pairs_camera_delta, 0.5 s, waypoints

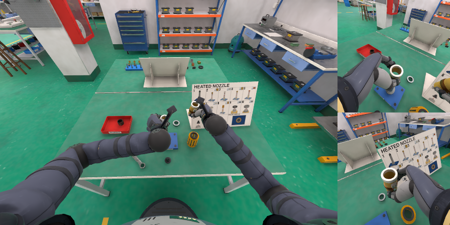R 133 -1 638, -51 12 85, 68 -55 49, 30, tips 16 23 124, 23 69 125, 6 68 125, -10 43 56, -22 41 51. L -23 42 591, 42 7 90, 80 44 -41, 30, tips 15 -23 124, 23 -68 125, 6 -69 125, -10 -43 56, -22 -42 51. Base. Head 0 48. Camera 685, 0 -67 -74

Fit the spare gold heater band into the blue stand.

R: position x=+0 y=+0 z=-1 grip=-15 thumb thumb_x=+3 thumb_y=+27 thumb_z=-9 index index_x=-2 index_y=-16 index_z=-5 middle middle_x=+0 middle_y=-12 middle_z=-5 ring ring_x=+0 ring_y=+0 ring_z=+0 little little_x=+0 little_y=+0 little_z=+0 | L: position x=+0 y=+6 z=+7 rotation rx=+0.0 ry=-0.9 rz=+0.2 grip=-15 thumb thumb_x=+3 thumb_y=-28 thumb_z=-9 index index_x=-2 index_y=+16 index_z=-5 middle middle_x=+0 middle_y=+13 middle_z=-5 ring ring_x=+0 ring_y=+1 ring_z=+0 little little_x=+1 little_y=+0 little_z=+0 | base forward=+0 left=+0 turn_left=+0.0
